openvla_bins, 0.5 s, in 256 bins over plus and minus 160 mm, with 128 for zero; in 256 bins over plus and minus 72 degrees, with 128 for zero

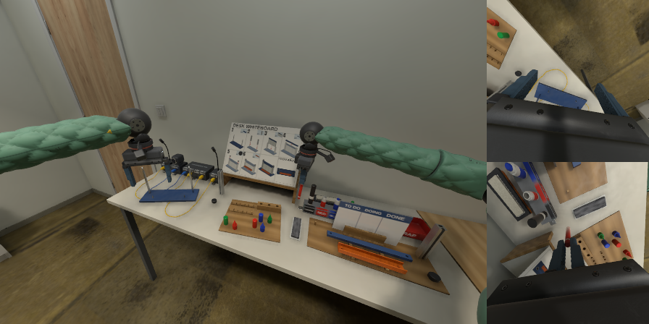R 259 79 707, 0 90 44, -53 37 -76, 11. L -333 67 589, 0 90 43, -97 10 -21, 110. Base. Camera 580, 0 -90 -44

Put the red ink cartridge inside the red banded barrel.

211 111 128 128 128 128 20 128 128 128 128 128 128 255 128 128 128
